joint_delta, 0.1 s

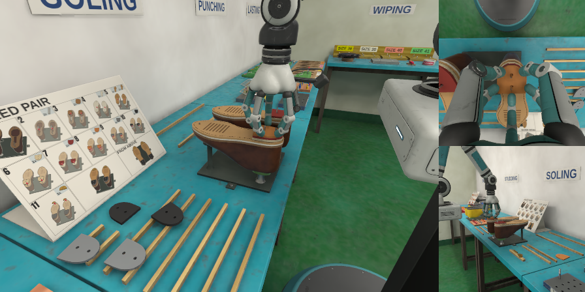R joints -7 6 139 0 35 -29, 399 40 975, 0 0 -100, 82 58 0, 49, tips 0 -32 145, 32 -10 146, 20 26 146, -20 26 146, -32 -11 147. Torso joints 719. Base. Camera 293 574 1209, 36 -80 -48, -92 -40 -1

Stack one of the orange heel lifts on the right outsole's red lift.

R501501501501497498507t500494501i504498500m502504500r497504500l497499499 B500500500
